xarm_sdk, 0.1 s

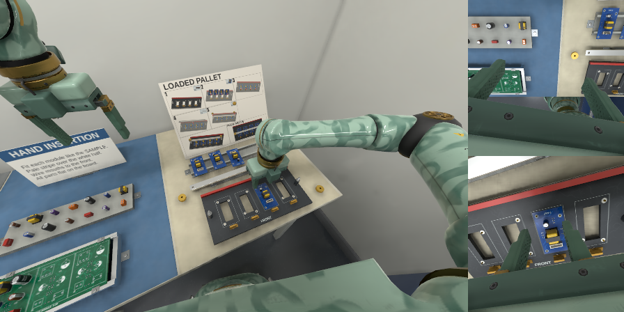R 399 -154 68, 1 0 -100, 19 -98 0, 46. L 455 242 288, 0 0 -100, 0 -100 0, 110. Base. Head -10 50. Camera 152 -14 522, 63 -11 -77, -17 -98 0
right.set_servo_cartesian([398.6, -153.7, 67.7, -180.0, -0.6, 11.1])
right.set_gripper_position(354)
left.set_servo_cartesian([455.2, 242.2, 288.4, -179.9, 0.0, 0.1])
left.set_gripper_position(850)
base.move(0.0, 0.0, 0.0)
head.move(-10.1, 50.1)

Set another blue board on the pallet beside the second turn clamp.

right.set_servo_cartesian([449.2, -133.9, 74.0, -180.0, -0.4, 10.8])
left.set_servo_cartesian([456.0, 242.5, 287.9, -180.0, 0.0, 0.1])
base.move(0.1, 0.0, 0.0)
